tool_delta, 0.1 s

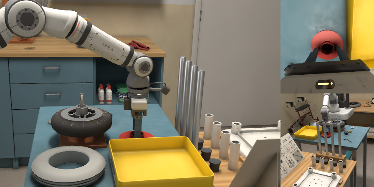R 7 492 1146, 0 100 1, 9 1 -100, 64. Base. Camera 534, 1 30 95, 100 -4 0

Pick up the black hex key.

R500500473500500515460
